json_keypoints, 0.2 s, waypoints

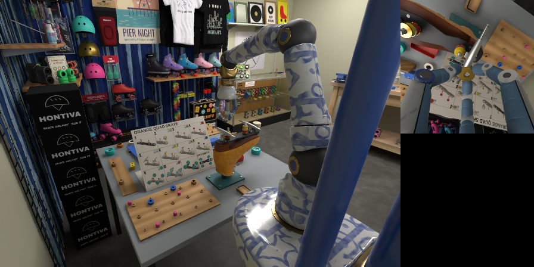R 522 -82 1103, 0 1 -100, 7 100 1, 21, tips 0 -19 147, 15 9 146, -17 10 146. Base. Camera -185 500 1424, 77 -49 -40, -53 -85 0
{"arm": {"points": [522.2, -83.6, 1222.8, 520.7, -102.4, 1102.5, 523.4, -61.4, 1103.1], "thumb": [0.0, -18.7, 146.7], "index": [15.4, 8.9, 146.1], "middle": [-16.6, 9.6, 145.7]}, "base": [0.0, 0.0, 0.000]}

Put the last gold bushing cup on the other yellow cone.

{"arm": {"points": [522.9, -97.9, 1211.3, 523.3, -110.6, 1091.3, 523.0, -84.5, 1091.4], "thumb": [0.0, -11.2, 143.5], "index": [8.7, 3.4, 142.9], "middle": [-9.6, 5.2, 143.1]}}
